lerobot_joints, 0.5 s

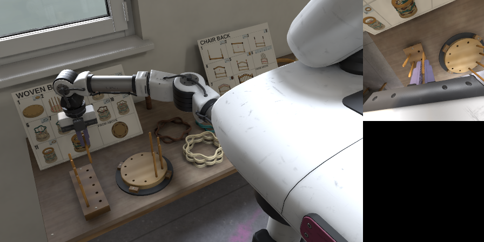R joints 0 99 -94 59 -81 92 -115, 810 327 158, 0 0 -100, -10 -100 0, 7. Torso joints 610. Base. Camera -59 389 813, 72 -36 -59, -47 -88 -5
{"j1.pos": -0.1, "j2.pos": 99.2, "j3.pos": -93.6, "j4.pos": 59.3, "j5.pos": -80.5, "j6.pos": 91.6, "j7.pos": -115.1, "grip.pos": 6, "t1.pos": 609.8, "forward.pos": 0.0, "left.pos": 0.0, "turn_left.pos": 0.0}

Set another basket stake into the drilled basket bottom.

{"j1.pos": 18.7, "j2.pos": 100.5, "j3.pos": -91.6, "j4.pos": 79.0, "j5.pos": -79.5, "j6.pos": 90.6, "j7.pos": -114.1, "grip.pos": 0, "t1.pos": 609.8, "forward.pos": 0.0, "left.pos": 0.0, "turn_left.pos": 0.0}
